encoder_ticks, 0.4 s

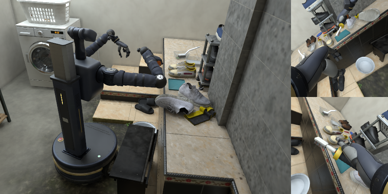R joints 85 73 -63 122 53 -93 65, 517 -375 831, 17 -11 -98, 89 -42 20, 0, tips 65 96 79, 22 51 88, 5 47 83, -12 45 78, -29 46 70. L joints 77 10 -42 80 84 -88 -11, 543 -54 855, -10 -18 -98, -26 95 -14, 34, tips 15 -22 124, 24 -71 126, 7 -71 125, -10 -40 66, -21 -39 60. Torso joints 398. Base. Camera -1035 -959 1564, 78 33 -53, 42 -90 6
3013,2880,1328,3438,2656,985,2792,0,65,96,79,22,51,88,5,47,83,-12,45,78,-29,46,70,2920,2164,1567,2957,3006,1045,1923,34,15,-22,124,24,-71,126,7,-71,125,-10,-40,66,-21,-39,60,398,0,0,2048

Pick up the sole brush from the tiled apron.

3013,2878,1328,3437,2656,984,2791,0,64,95,80,22,50,85,5,47,78,-12,45,74,-29,46,69,2920,2165,1568,2956,3006,1045,1922,34,15,-23,124,23,-71,126,7,-71,125,-10,-40,66,-21,-39,60,398,13,0,2067
